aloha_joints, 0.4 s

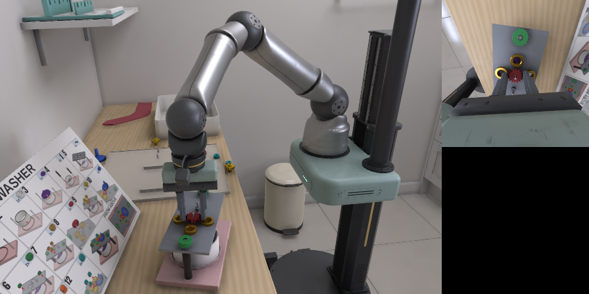R joints -9 48 50 84 -39 66 -21, 493 377 925, 0 0 -100, 100 -6 0, 33. Torso joints 485. Base. Camera 489 995 1372, -9 -90 -42, -99 11 -3
[-0.163, 0.845, 0.866, 1.467, -0.675, 1.146, -0.367, 0.30, 0.485, 0.000, 0.000, 0.000]

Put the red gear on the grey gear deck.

[-0.163, 0.845, 0.865, 1.467, -0.674, 1.146, -0.367, 0.44, 0.485, 0.000, 0.000, 0.000]
